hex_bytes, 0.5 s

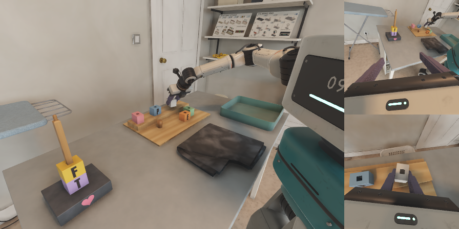R 2 383 958, -32 76 56, 86 0 50, 40. L -17 203 -67, -27 50 82, 81 -33 47, 128. Base. Camera 1254, 1 44 90, 100 -2 0

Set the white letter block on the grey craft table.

8E14E244A79F7FA889CDE800800800800800800000800800800
